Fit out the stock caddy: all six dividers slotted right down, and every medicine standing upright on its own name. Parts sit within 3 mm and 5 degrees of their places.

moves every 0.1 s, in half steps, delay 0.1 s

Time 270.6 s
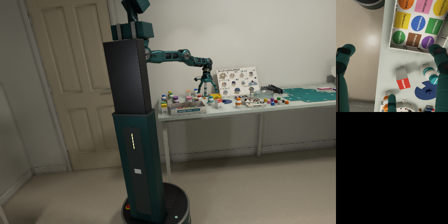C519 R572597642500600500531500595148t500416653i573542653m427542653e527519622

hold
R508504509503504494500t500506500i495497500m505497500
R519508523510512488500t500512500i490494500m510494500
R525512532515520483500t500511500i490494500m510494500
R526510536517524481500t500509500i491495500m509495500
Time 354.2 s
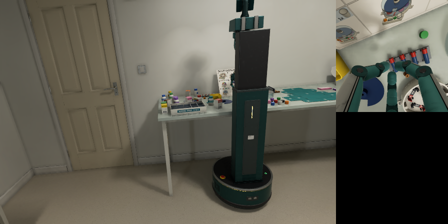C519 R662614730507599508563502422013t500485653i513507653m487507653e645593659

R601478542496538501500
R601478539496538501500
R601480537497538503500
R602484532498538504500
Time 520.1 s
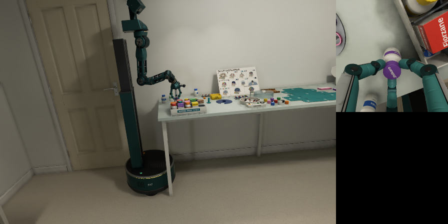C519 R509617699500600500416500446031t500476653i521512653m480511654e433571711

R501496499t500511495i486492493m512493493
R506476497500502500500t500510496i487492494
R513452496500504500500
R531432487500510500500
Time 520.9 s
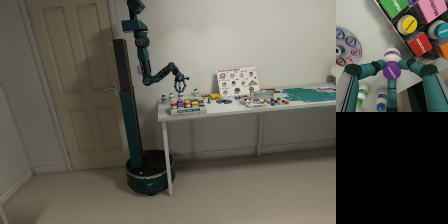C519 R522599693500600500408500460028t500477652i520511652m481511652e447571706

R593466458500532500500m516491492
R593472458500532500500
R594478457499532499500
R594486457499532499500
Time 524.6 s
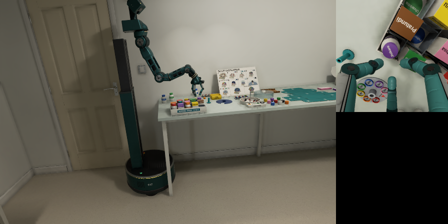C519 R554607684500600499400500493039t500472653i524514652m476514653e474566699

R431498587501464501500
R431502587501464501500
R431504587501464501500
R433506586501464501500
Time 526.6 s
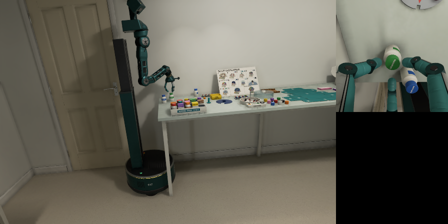C519 R497610753500600500453499412046t500469653i527516652m473516653e437571702

R499522499
R499532499
R499536499t500503500i498499500m503498500
R499528499t500506500i496498500m505497500
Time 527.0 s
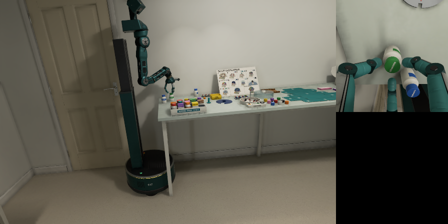C519 R497614753500600499453499412046t500469653i527516652m473516653e436571701

R500514500
Rt500506500i496498500m505497500
Rt500506500i496498500m505497500
R500500500t500506500i496498500m505497500
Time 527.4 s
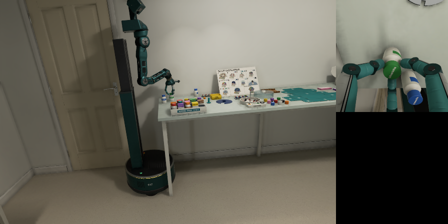C519 R497618753500600500453499412035t500475653i523514652m478513653e435571701

Rt500501500i499499501m501500500
Rt500505498i494497498m507496497
Rt500510495i488493494m513493493
R501498499t500514493i483490491m518490490
R504476493i484491492
R510452482500504500500
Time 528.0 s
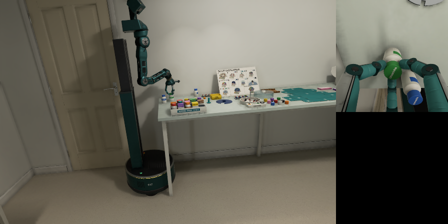C519 R497618753500600499453499412028t500479652i521512652m481511652e435571701

R525440457500510500500m516491492
R540440432500514500500
R550448416500518500500
R553458411500518500500
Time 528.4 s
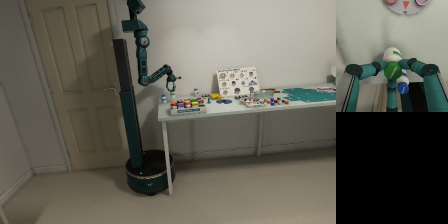C519 R502606744500600500448500415028t500479652i521512652m481511652e437571703

R556468408499518501500
R556476405497520500500
R558480404499520499500
R558482404499520499500
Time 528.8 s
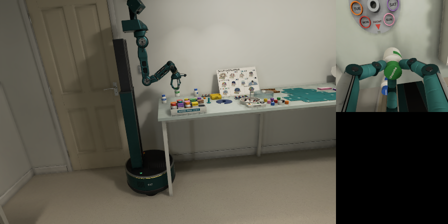C519 R514599725500600501436500423028t500479652i521512652m481511652e445571707

R558482404497520500500
R558482404499520501500
R556484405499520501500
R558484404499520499500
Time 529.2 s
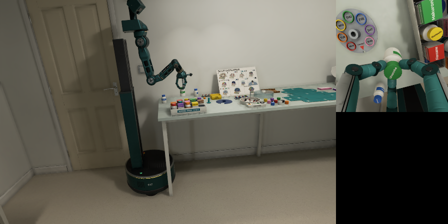C519 R527595704500600501425500434028t500479652i521512652m481511652e458570704

R555484404499520499500
R555484404499520499500
R556486405497520500500
R558488404497520500500
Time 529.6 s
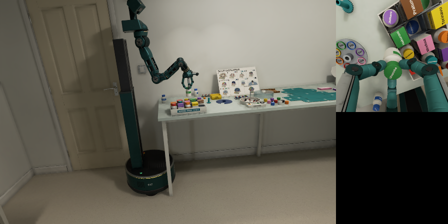C519 R539592683500600501416500446028t500479652i521512652m481511652e472566695

R558492404499520499500
R556496405499520499500
R555500404499520499500
R553508408499520499500
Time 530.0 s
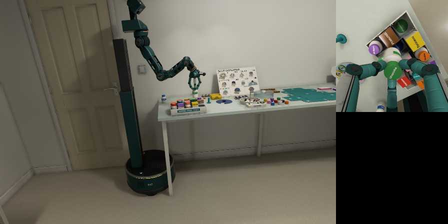C519 R552590663499600500409500459028t500479652i521512652m481511652e484559685

R540520432499514499500
R527528455499508499500
R512520480499504499500
R503506497499502499500
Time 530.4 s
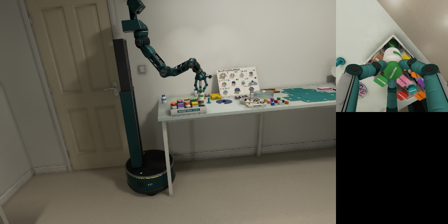C519 R561594647499600501405500469028t500479652i521512652m481511652e491551676

R500500503
hold
R500502500
R500516500
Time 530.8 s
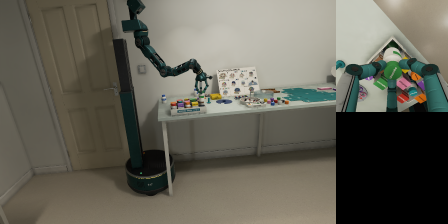C519 R562595647500600500405500470028t500479652i521512652m481511652e491551676

R500534500
R499542501
R499540501
R499542501
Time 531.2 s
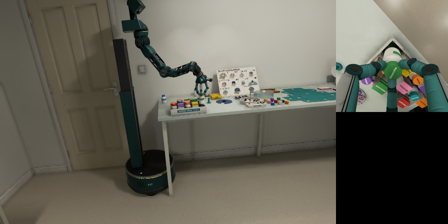C519 R562601647500600500405500470028t500479652i521512652m481511652e490552677

R500544500
R500546500
R500544500
R500534500
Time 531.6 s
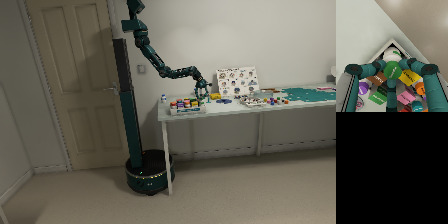C519 R562610647500600500405500470028t500479652i521512652m481511652e490552677

R500524500t500509496i487493494m512493494
R500512500t500503499i496498498m504498498
R500504500t500499500i501500500m499500500
Rt500499500i501501500
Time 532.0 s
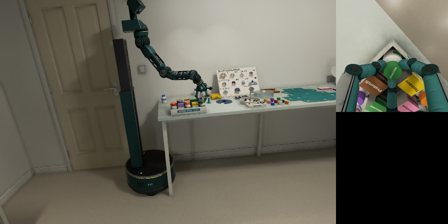C519 R562616647500600500405500470029t500478652i521512652m481511652e490552677

Rt500498500i501501500m499501500
Rt500498500i502501500m498501500
Ri502501500
R499498501t500498500m498501500
R500478503t500498500i499500500
R500460508
